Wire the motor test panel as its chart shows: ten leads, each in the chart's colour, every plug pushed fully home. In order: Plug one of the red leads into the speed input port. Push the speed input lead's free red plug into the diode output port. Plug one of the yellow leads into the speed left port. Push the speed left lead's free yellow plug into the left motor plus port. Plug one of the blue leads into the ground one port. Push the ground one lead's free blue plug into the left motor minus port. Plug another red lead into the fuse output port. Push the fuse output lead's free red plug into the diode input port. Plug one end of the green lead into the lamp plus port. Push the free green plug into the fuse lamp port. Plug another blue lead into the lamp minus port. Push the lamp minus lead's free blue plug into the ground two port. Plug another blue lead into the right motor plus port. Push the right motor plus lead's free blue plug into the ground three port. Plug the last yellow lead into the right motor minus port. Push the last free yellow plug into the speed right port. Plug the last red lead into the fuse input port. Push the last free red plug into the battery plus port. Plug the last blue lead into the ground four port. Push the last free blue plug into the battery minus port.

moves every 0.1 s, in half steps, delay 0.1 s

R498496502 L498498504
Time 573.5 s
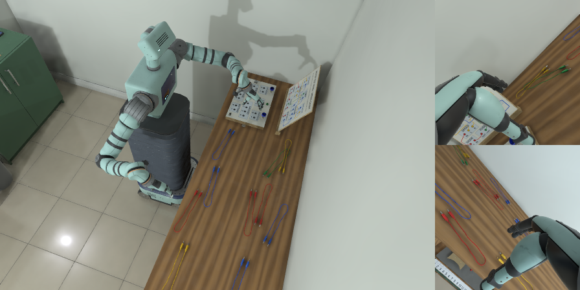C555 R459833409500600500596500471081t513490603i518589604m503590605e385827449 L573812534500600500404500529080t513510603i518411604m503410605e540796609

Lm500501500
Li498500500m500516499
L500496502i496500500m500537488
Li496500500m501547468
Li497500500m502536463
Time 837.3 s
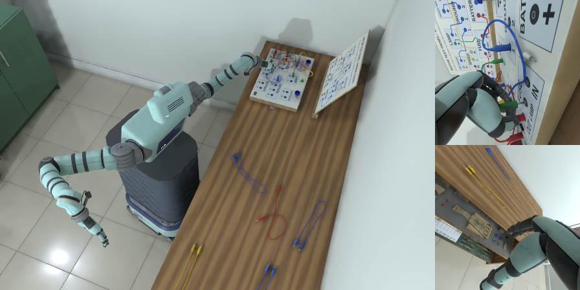C555 R379859394490599489579501439081t513490603i518589604m503590605e321843463 L575894663532567567407507537001t514472591i516454592m505462553e482905627

L498474502t504479486i505519485
L496478500t503483490i504516489m500500499
Lt502487493i502512492
Lt502489494i502510493
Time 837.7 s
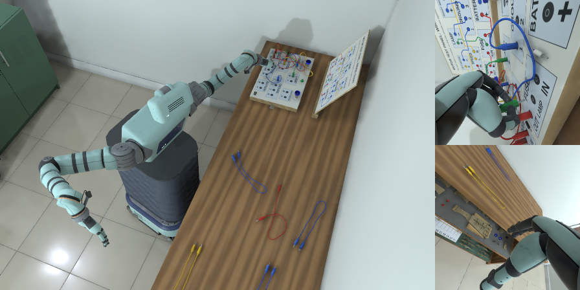C555 R379859394490599489579501439081t513490603i518589604m503590605e321843463 L575890663532567567407507537001t515472591i516454592m505462552e483903629

hold
Li501511493m500500501
hold
L496498502498500496500
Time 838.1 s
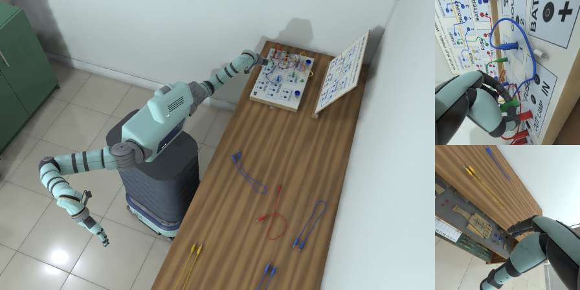C555 R379859394490599489579501439081t513490603i518589604m503590605e321843463 L575890663532567567407507537002t515473591i517454592m505462552e483903629

L490502501496500494500
L488504501498500494500
L492504502e497514488
L500506504e503508490
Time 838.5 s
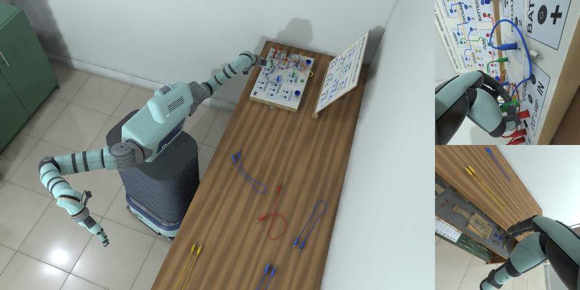C555 R379859394490599489579501439081t513490603i518589604m503590605e321843463 L573891663535566567408511537002t515473591i516454592m505462553e481904628

L506506504
L508506504
L506506506
L504504502
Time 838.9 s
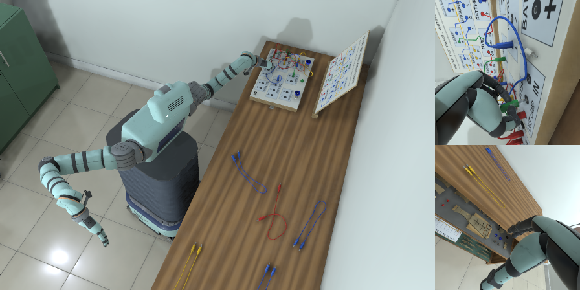C555 R379859394490599489579501439081t513490603i518589604m503590605e321843463 L575893664535566566408511537002t515473591i516454592m505462553e482905626

L498504498
L494504496t503487494
L496504496t503485492i502513491
L496504496t503483490i503515489
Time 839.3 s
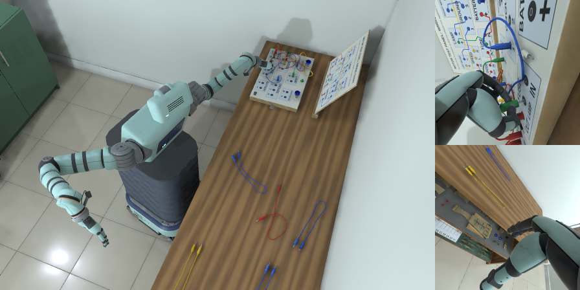C555 R379859394490599489579501439081t513490603i518589604m503590605e321843463 L574894663535566567408511537002t515473591i516454592m505462553e482906626

L498502498498500500500t504481489i504517487
Lt504479487i504519485
Lt505477485i505520483
hold
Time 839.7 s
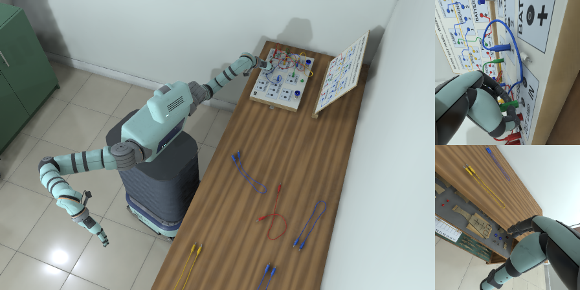C555 R379859394490599489579501439081t513490603i518589604m503590605e321843463 L574895663535566566408511537001t514472590i516454592m505462553e481906626

hold
L500508502
L500514502
L500516502
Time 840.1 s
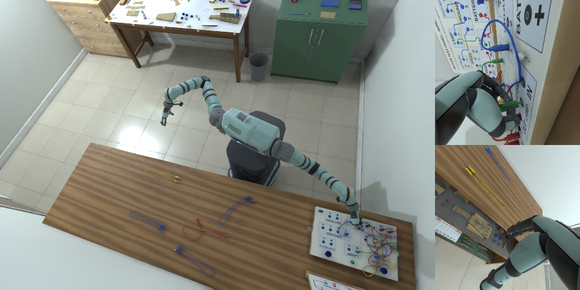C562 R376815468488599509445501417081t513490603i518589604m503590605e440799530 L659852293569566470530512595001t514472591i516454592m505462553e614863383

L504518501
L506522501
L506524501
L506522501t504478485
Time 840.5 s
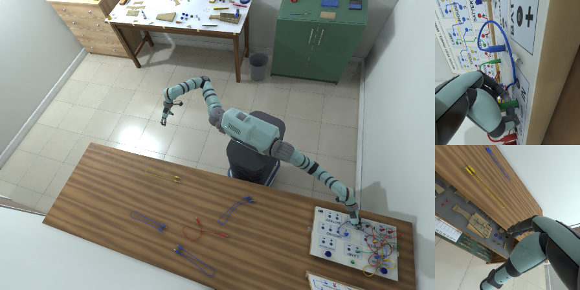C562 R375816468489599509445501417081t513490603i518589604m503590605e440799530 L659854293569566470530512595001t514472590i515453592m505462553e614864384

L508522503
L508522501
L506518499
L506512499t506479487i506524481
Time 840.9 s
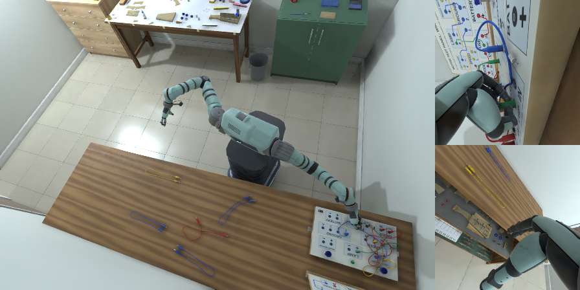C562 R375816468489599509445501417081t513490603i518589604m503590605e440799530 L659854294569566470530512595001t512470589i515452593m505462553e613864385

L504508499
hold
hold
L506508499
hold
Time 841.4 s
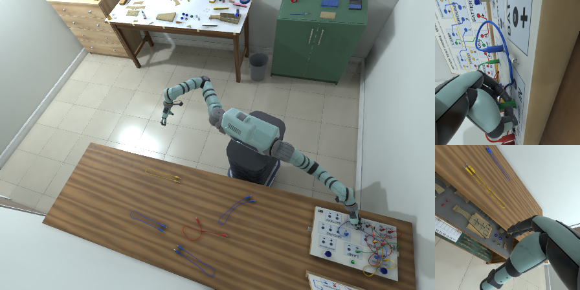C562 R375816468488599509445501417081t513490603i518589604m503590605e440799530 L659854294569566470530512595001t512471589i515452593m505462553e613864385

Lt505483491i505519487
L504506501t501494497i501507496
L504504501t500501500i500499500
Lt500502500
Li500498500
Lt501503500i500497500
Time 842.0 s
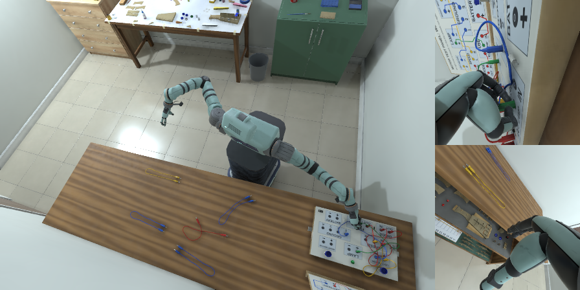C562 R376815467488599509445501417081t513490603i518589604m503590605e440799530 L659855294568567470530512595002t511472589i515451593m505462553e613864385

L500496502t500506501i499493499m500500502
L491480505t501509501i499490499
L481462506t502505501i499493499m500502507e505496493
L463442503497504504500t502501500i500497499e512488485
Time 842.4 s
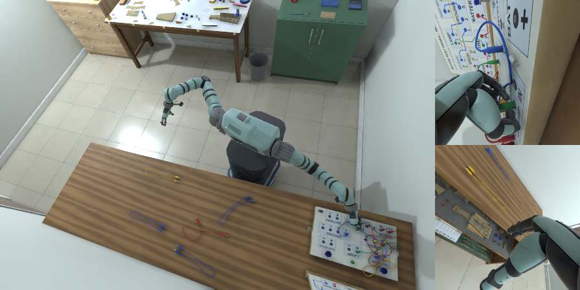C562 R376815467488599509445501417081t513490603i518589604m503590605e440799530 L658853294569567471530511595012t512478590i514445592m505462554e614864385

L450428497496510512500t502499500m500501506e522474485
L447430491495520524500i500501500e531464482
L448438483494530531500m500499502e533460480
L449450475497534538500e531456476
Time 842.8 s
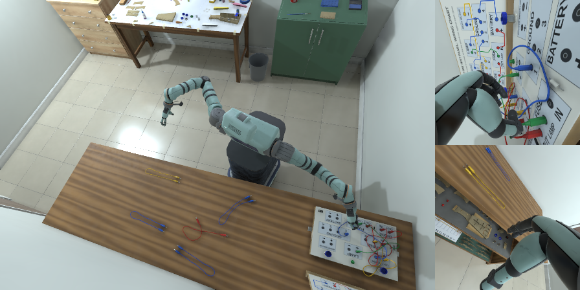C562 R376815467488599509445501417081t513490603i518589604m503590605e440799530 L648840293559572463536517592014t514479590i514442591m505464561e618859381

L449456471499534540500m500500501e526456471
L450460467503532541500e521456464
L450466463507530541500
L449472457509528541500
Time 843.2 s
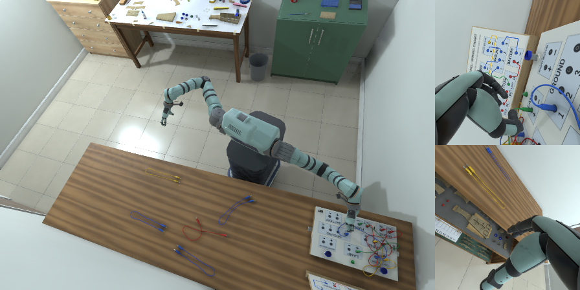C562 R376815467488599509445501417081t513490603i518589604m503590605e440799530 L635831286526584453550530581013t514479590i514442592m505464562e624849375

L448476453513524542500
L448480451517520543500
L450486451519518539500
L459490460518512531500
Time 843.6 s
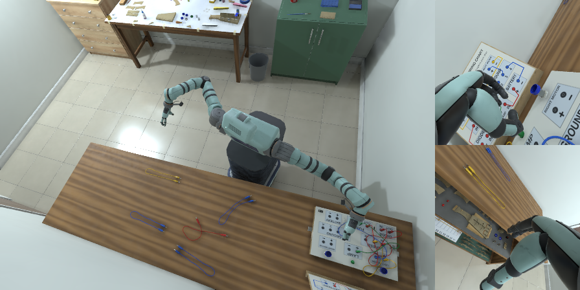C562 R376815467488599509445501417081t513490603i518589604m503590605e440799530 L622826275489591460554539575013t514479590i514442592m505464562e626838364

L471494472513506520500
L486496486507502509500
hold
hold
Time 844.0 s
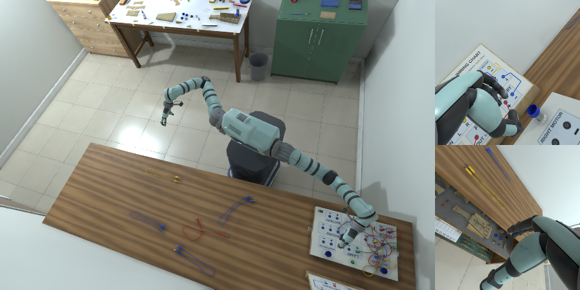C562 R376815467488599509445501417081t513490603i518589604m503590605e441799530 L615825269472592472552539576013t514479590i514442592m505464562e625832357

B500499498
B501495489
L500496502 B503486473
B505478457
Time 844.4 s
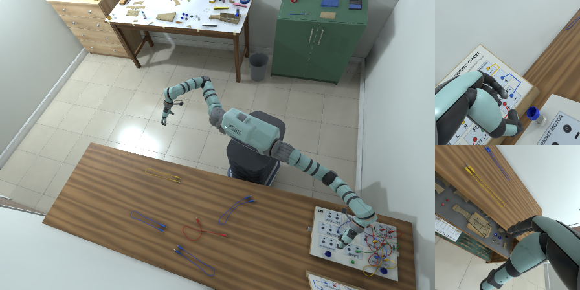C562 R376815470488599509444501417081t513490603i518589604m503590605e441799532 L612826267471592472553540575013t514479590i514442592m505464562e623832356

B506474448
B505474447
B504478455
B503486471
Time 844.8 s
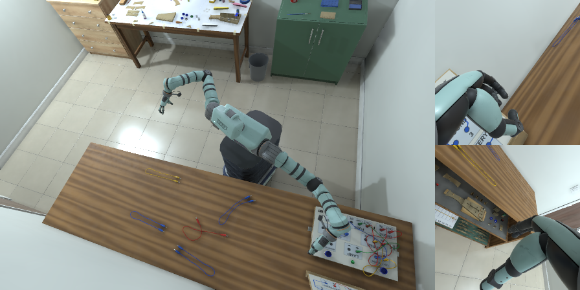C562 R370816496490599511432501427081t513490603i518589604m503590605e445799547 L573825261468592476564539566013t514479590i514442592m505464562e599832346

B502494486
B503493484
B507486470
L493492505500500500500 B510479455
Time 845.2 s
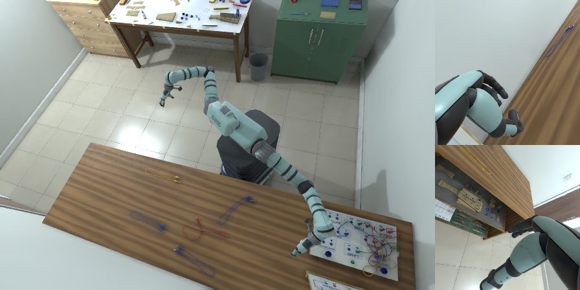C562 R371815508490599512427501432081t513490603i518589604m503590605e448799554 L557826259466592479568540562013t514479590i514442592m505464562e587832343

L487488508 B511475448
B510475450
B508480460
B505489476
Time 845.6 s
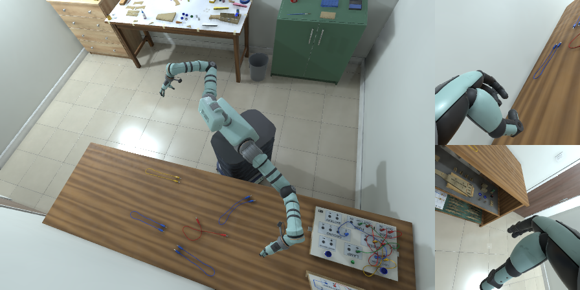C562 R369816533493599513418501443081t513490603i518589604m503590605e453799567 L516825259464592484577539551013t514479590i514442592m505464562e560832337

B503495487
B506493481
B511486465
B515480452
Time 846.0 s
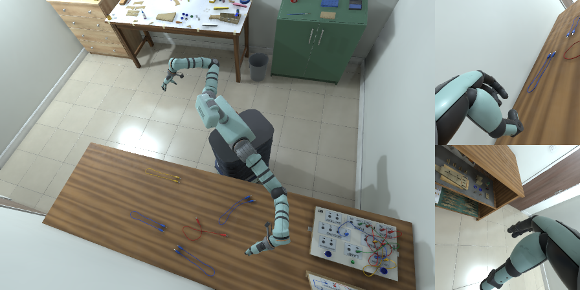C562 R372814543493599514414501449081t513490603i518589604m503590605e457799572 L501826260462591487579540546013t514479590i514442592m505464562e547832335

B516478448
B514479452
B510485464
B505493482
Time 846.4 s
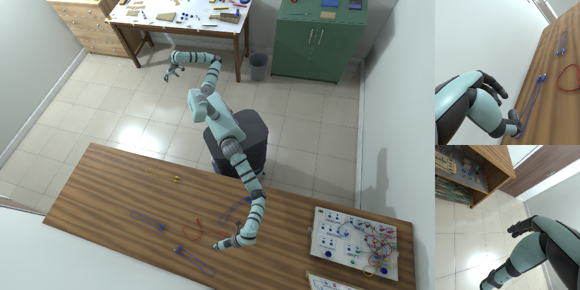C562 R374816566496599514407502462081t513490603i518589604m503590605e464799581 L458825267461592492586539533013t514479590i514442592m505464562e518832333

hold
hold
hold
hold
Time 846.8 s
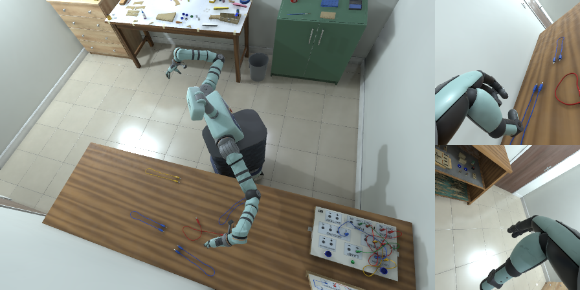C562 R377815570496599514406501465081t513490603i518589604m503590605e466799583 L452826269460592494587540530013t514479590i514442592m505464562e512832334

hold
hold
hold
hold
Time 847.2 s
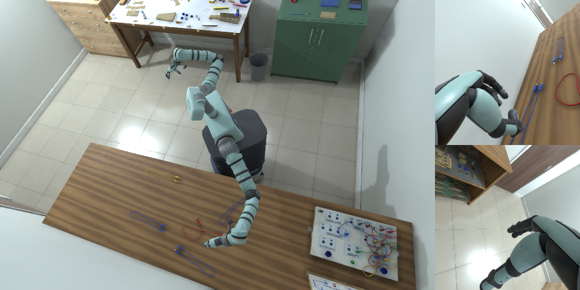C562 R376815570496599514406501465081t513490603i518589604m503590605e466799583 L451825269460592494587539530013t514479590i514442592m505464562e512832334

hold
L482496498510500501500
L461498493522502505500
L439504486535500507500
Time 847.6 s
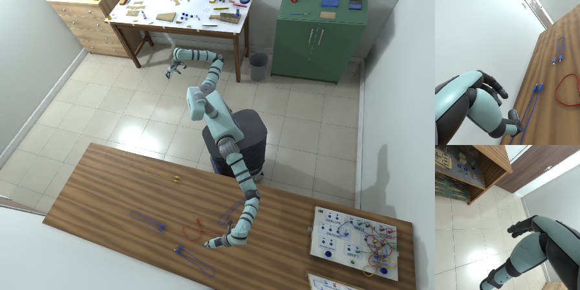C562 R377815570496599514406501465081t513490603i518589604m503590605e466799583 L450825268460592497586539532013t514479590i514442592m505464562e511831333

L424508482546494506500
L420514479546486502500
L422522478544480500500
L428530478542472500500
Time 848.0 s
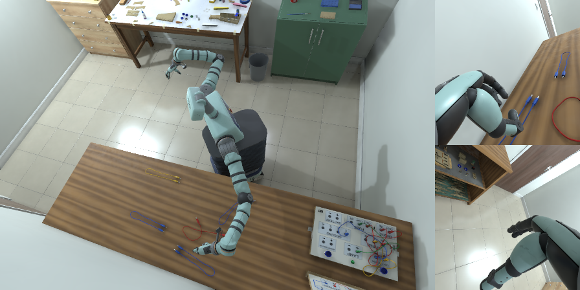C562 R376815570496599514406501465081t513490603i518589604m503590605e466799583 L434828265456587524584529546013t514479590i514442592m505464562e499823326

L432536481538466499500
L438548484534460499500
L445560487528458500500
L457566492522460501500
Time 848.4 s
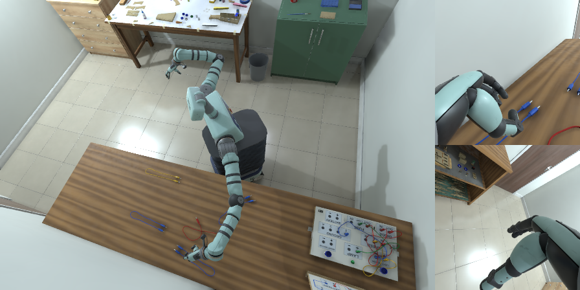C562 R376815570496599514406501465081t513490603i518589604m503590605e466799583 L418837261449577538569510571013t514479590i514442592m505464562e488822324

L468566498516466502500
L480554501508480501500
L490538503
L496518503
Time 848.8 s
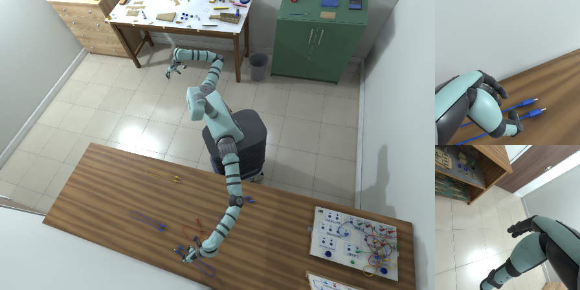C562 R377815570496599514406501465081t513490603i518589604m503590605e466799583 L410851259440572535551500586013t514479590i514442592m505464562e487829325

hold
hold
hold
L484520512
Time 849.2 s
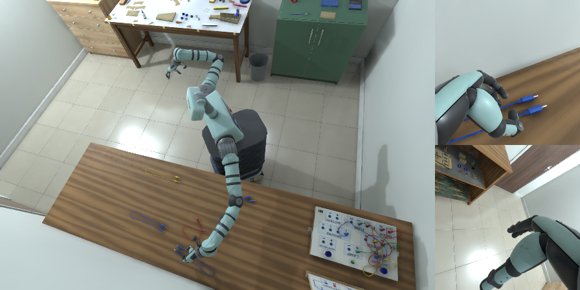C562 R377815570496599514406501465081t513490603i518589604m503590605e466799583 L410854260440572535550500586013t514479590i514442592m505464562e487831326

L469540522
L476534517
L484522512
L482510514
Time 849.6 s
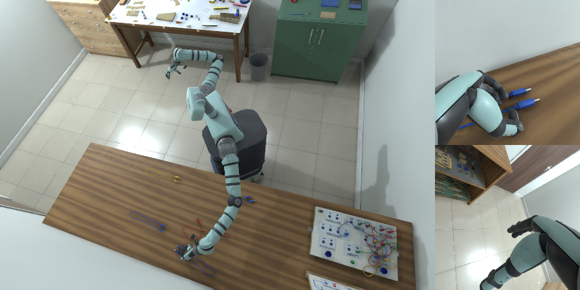C562 R376815570496599514406501465081t513490603i518589604m503590605e466799583 L404861263440572535550500586013t514479590i514442592m505464562e486835327

L478500517
L474496517
L474496517
L487504510
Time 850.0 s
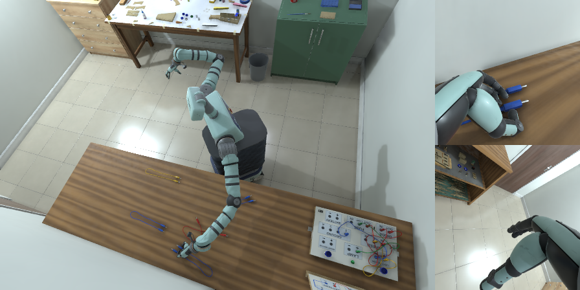C562 R377815570496599514406501465081t513490603i518589604m503590605e466799583 L399862266440572535550500586013t514479590i514442592m505464562e484836327

L500508502
L504504501
hold
hold
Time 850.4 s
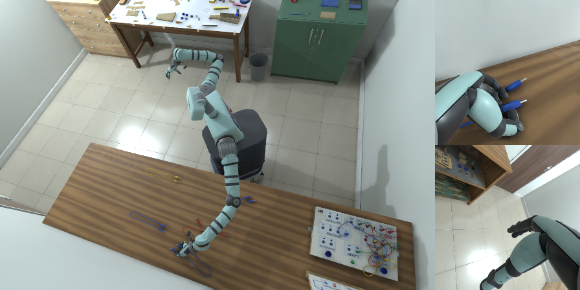C562 R377815570496599514406501465081t513490603i518589604m503590605e466799583 L398863267440572535550500586013t514479590i514442592m505464562e483837328

hold
hold
hold
Lt500498500i500503500
Lt500495500i500505500
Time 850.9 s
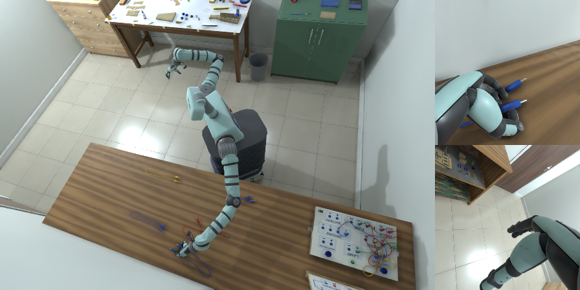C562 R377815570496599514406501465081t513490603i518589604m503590605e466799583 L398863267440572535550500586013t514479590i514442591m505464562e483837328

hold
Li500505500
Li500505500
Lt500503500i501505500
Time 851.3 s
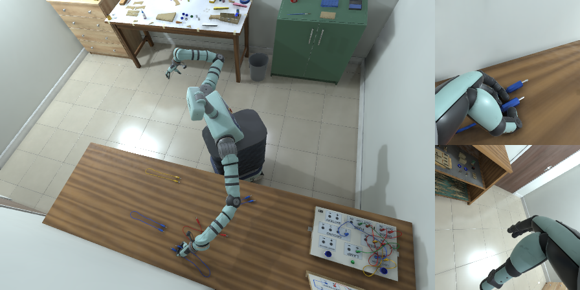C562 R377815570496599514406501465081t513490603i518589604m503590605e466799583 L398863267440572535550500586007t514475590i515446592m505464562e483837328

Li501505500
Li501505500
Li501506499
Li501506499
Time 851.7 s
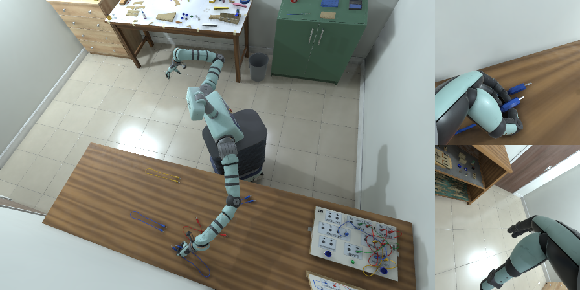C562 R377815570496599514406501465081t513490603i518589604m503590605e466799583 L398863267440572535550500586007t514478590i516451592m505464562e483837328

Li501505499
L502500500i499500500
Lt500490497i501507495m500500499
Lt502481492i503515489m500500497
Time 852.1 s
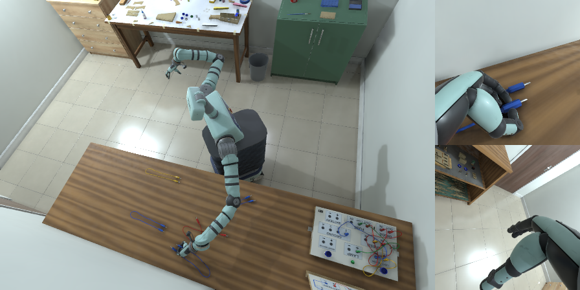C562 R377815570496599514406501465081t513490603i518589604m503590605e466799583 L398863267440572535550500586006t515478590i516455592m505464562e483837327

Lt503477488i505519484
Lt503478488m500500497
Lt503478487i505520484m500500497
Lt503477486i505521483
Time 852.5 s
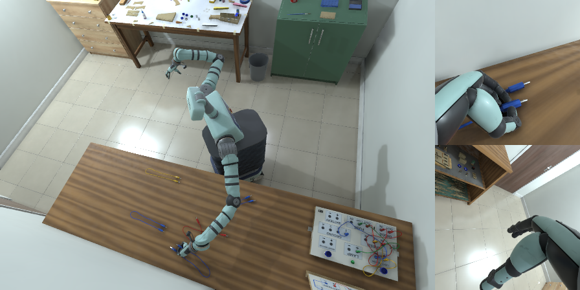C562 R377815570496599514406501465081t513490603i518589604m503590605e466799583 L398863267440572535550500586002t515474590i516455592m505463559e483837327

Li505522482m500500497
hold
Lt503477485i506523480m500500498
Lm500500498
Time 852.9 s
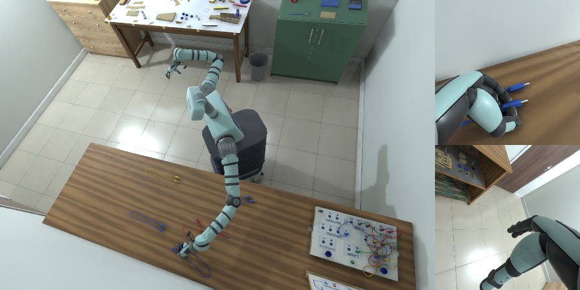C562 R377815570496599514406501465081t513490603i518589604m503590605e466799583 L398863267440572535550500586002t515473591i516455593m505463556e483837327

hold
Lt503476485m500500498
hold
hold
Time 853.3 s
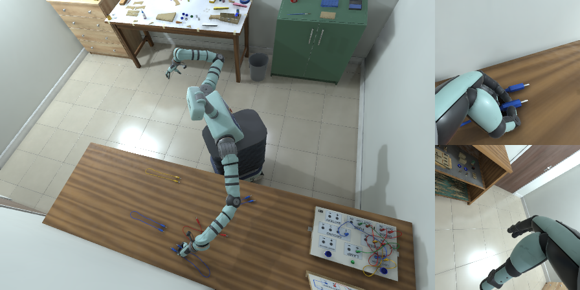C562 R377815570496599514406501465081t513490603i518589604m503590605e466799583 L398863267440572535550500586001t514473591i516455593m505463554e483837327

L500484502
L497460504
L494428513t503479487i505521482m500499499
L486402528500500502500t503483490i504518486m500499498
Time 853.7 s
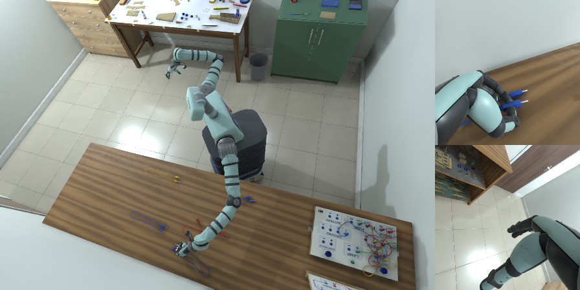C562 R376815570496599514406501465081t513490603i518589604m503590605e466799583 L397858267440572535550500587001t514473591i516455593m505463553e484835327

L476392543501502504500t503486492i504516488
L468396556505506509500t503483491i504517487
L461404565507508511500t503481489i505519484
L456410571509508511500t503479487i505521482m500500501
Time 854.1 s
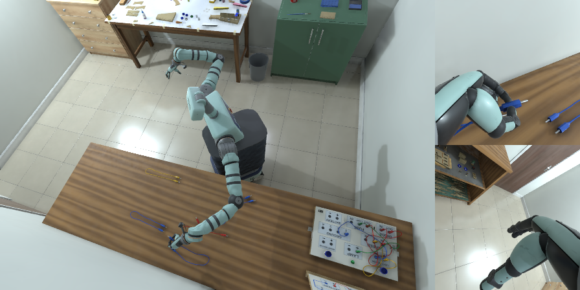C562 R377815570496599514406501465081t513490603i518589604m503590605e466799583 L391835278438569537552500585002t514473591i516455593m505462552e488825324

L454416577509508511500t504477485i506522480
L453420583507508511500i506523479
L450424584509508511500
L448428586508508513500
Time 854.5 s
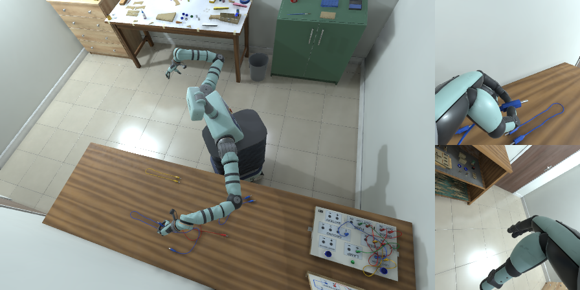C562 R376815570496599514406501465081t513490603i518589604m503590605e466799583 L380817295435562544557500582002t514473591i516455593m505462552e486817323

L446430588508508513500
L446432588509508511500
L448436588509508511500e448494499
L448438586508508513500
